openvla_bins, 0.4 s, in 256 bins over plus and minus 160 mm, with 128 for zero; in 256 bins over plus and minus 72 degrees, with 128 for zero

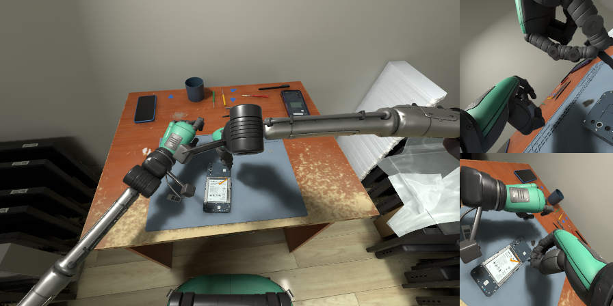R -8 24 499, 9 64 76, -35 -70 63, 0, tips 13 38 124, 21 48 122, 4 54 123, -9 33 67, -19 34 62. L -94 -59 587, 26 -20 94, -38 88 29, 10, tips 17 -29 107, 18 -65 108, 6 -43 74, -10 -40 66, -21 -40 60. Base. Head 0 44. Camera 1257, 0 -60 -80

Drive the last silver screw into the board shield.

129 127 129 128 141 145 1 128 128 128 128 128 128 128 128 128 128 128 128 128 128 128 128 128 128 128 128 128 27 128 128 128 128 128 128 128 128 128 128 128 128 128 128 128 128 128 128 128 128
